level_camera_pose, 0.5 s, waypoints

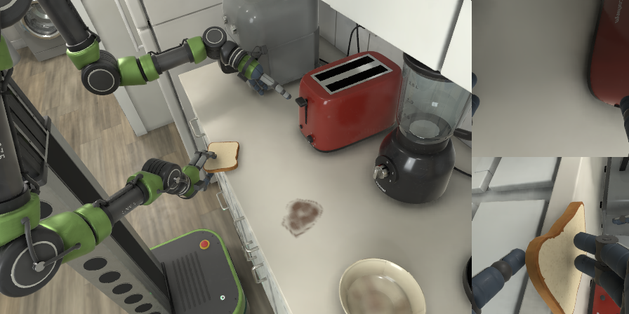R -207 722 662, 38 42 83, 18 -91 38, 43, tips 0 -31 145, 12 30 147, -12 30 147. L 12 634 867, 55 84 -2, 49 -34 -80, 126, tips 0 75 145, 12 -74 147, -12 -74 147. Camera 1623, -13 72 68, 99 17 0
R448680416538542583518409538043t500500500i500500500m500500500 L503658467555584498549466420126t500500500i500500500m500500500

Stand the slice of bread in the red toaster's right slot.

R451679421538542582518409539025t500508499i500491499m500491499
